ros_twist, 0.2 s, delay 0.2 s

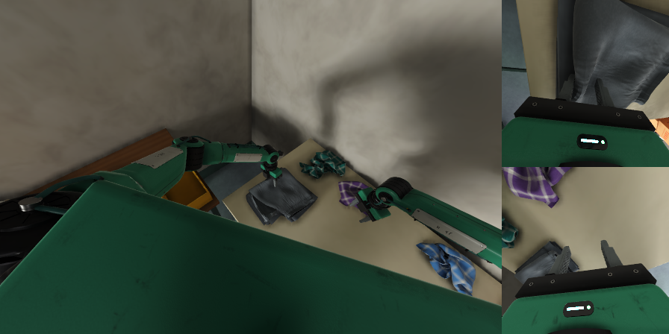R 465 -340 200, 0 0 -100, -84 -54 0, 60. L 574 34 62, -14 -21 -97, -52 -82 25, 40. Base. Head 17 57. Camera 123 18 898, 51 16 -84, 29 -96 0

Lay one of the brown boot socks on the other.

right_twist: {linear: {x: 0.000, y: 0.000, z: 0.000}, angular: {x: 0.00, y: 0.00, z: 0.00}}
right_gripper: {position: 0.060}
left_twist: {linear: {x: 0.037, y: 0.052, z: -0.006}, angular: {x: 0.15, y: -0.10, z: 0.00}}
left_gripper: {position: 0.070}
cmd_vel: {linear: {x: 0.000, y: 0.000}, angular: {z: 0.00}}
head: {pan: 0.00, tilt: 0.00}
